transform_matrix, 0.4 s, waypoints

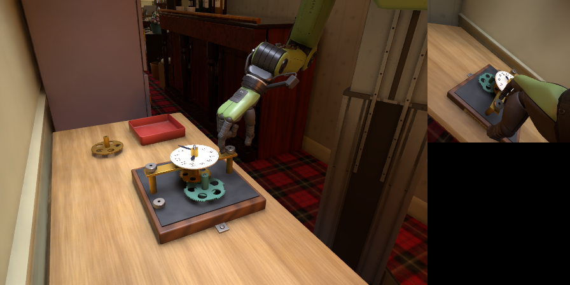R 345 -249 108, 0 0 -100, 96 -29 0, 42, tips 15 8 124, 15 86 125, 6 44 74, -10 40 66. Base. Camera 869 114 430, -69 -57 -44, -64 77 1
matrix: 0.289 0.957 -0.001 0.345 0.957 -0.289 0.003 -0.249 0.002 -0.002 -1.000 0.108; gripper: 0.042; thumb: 0.015 0.008 0.124; index: 0.015 0.086 0.125; middle: 0.006 0.044 0.074; ring: -0.010 0.040 0.066
base: 0.000 0.000 0.000

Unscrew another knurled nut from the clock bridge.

matrix: 0.222 0.975 -0.001 0.328 0.975 -0.222 -0.001 -0.230 -0.001 -0.001 -1.000 0.109; gripper: 0.041; index: 0.015 0.084 0.125
base: 0.000 0.000 0.001
